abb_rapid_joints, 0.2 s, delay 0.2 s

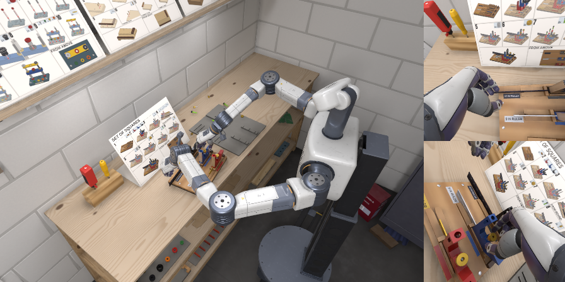R joints 94 29 -110 92 64 -45 50, 623 -54 93, 0 -1 -100, 88 47 0, 15, tips 15 26 125, 15 68 125, 6 44 75, -10 40 66, -22 39 59. L joints 86 36 -87 77 76 -62 67, 690 153 148, -13 -40 -91, -94 -25 24, 18, tips 15 -31 124, 21 -64 125, 4 -63 125, -12 -64 122, -27 -66 110. Torso joints 728. Base. Camera 172 970 1253, 26 -67 -70, -93 -36 -1
T_ROB_R: MoveAbsJ [94.2,29.1,-109.6,92.1,64.3,-44.5,49.6], vmax, fine, tool0;
T_ROB_R: g_MoveTo 15.0;
T_ROB_R: Set_thumb [15.3,25.8,124.6];
T_ROB_R: Set_index [15.2,67.8,125.4];
T_ROB_R: Set_middle [6.2,43.6,74.8];
T_ROB_R: Set_ring [-10.1,39.9,65.8];
T_ROB_R: Set_little [-21.6,38.9,59.3];
T_ROB_L: MoveAbsJ [85.7,36.2,-87.0,76.5,75.5,-62.2,67.1], vmax, fine, tool0;
T_ROB_L: g_MoveTo 17.9;
T_ROB_L: Set_thumb [14.8,-30.6,124.2];
T_ROB_L: Set_index [20.8,-63.6,125.4];
T_ROB_L: Set_middle [3.6,-63.4,125.1];
T_ROB_L: Set_ring [-12.2,-63.6,121.9];
T_ROB_L: Set_little [-27.2,-65.8,109.7];
Set_torso [728.2];
Set_base [0.0,0.0,0.0];

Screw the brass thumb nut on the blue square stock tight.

T_ROB_R: MoveAbsJ [93.7,30.3,-109.1,88.6,78.9,-37.8,24.3], vmax, fine, tool0;
T_ROB_R: g_MoveTo 8.7;
T_ROB_R: Set_thumb [15.3,29.1,124.7];
T_ROB_R: Set_index [15.3,63.8,125.5];
T_ROB_R: Set_middle [6.1,43.7,75.1];
T_ROB_R: Set_ring [-10.4,40.0,65.0];
T_ROB_R: Set_little [-21.4,38.9,59.1];
T_ROB_L: MoveAbsJ [85.7,36.2,-87.0,76.6,75.5,-62.2,67.1], vmax, fine, tool0;
T_ROB_L: g_MoveTo 18.3;
T_ROB_L: Set_index [20.8,-64.4,125.1];
T_ROB_L: Set_little [-27.2,-66.0,109.8];
Set_base [0.0,-0.2,0.0];
